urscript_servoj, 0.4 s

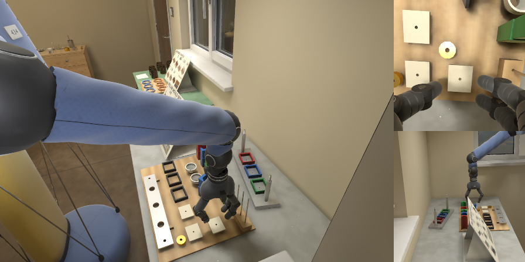R joints 78 66 -108 92 -62 -6 116, 665 -581 819, -1 0 -100, 100 -1 -1, 51, tips 0 -38 176, 15 36 178, -15 36 178. Torso joints 850. Base. Camera 462 -1011 1471, 27 79 -54, 94 -34 -4
servoj([1.3641, 1.1435, -1.8858, 1.6075, -1.0828, -0.1042, 2.0300])
rq_move(170)
set_thumb([0.000, -0.038, 0.176])
set_index([0.015, 0.036, 0.178])
set_middle([-0.015, 0.036, 0.178])
set_torso([0.850])
set_base([0.000, 0.000, 0.0000])

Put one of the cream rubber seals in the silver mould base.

servoj([1.3755, 1.1406, -1.9189, 1.6073, -1.0535, -0.1037, 2.0328])
rq_move(160)
set_thumb([0.000, -0.041, 0.177])
set_index([0.015, 0.039, 0.178])
set_middle([-0.015, 0.039, 0.178])
set_torso([0.847])
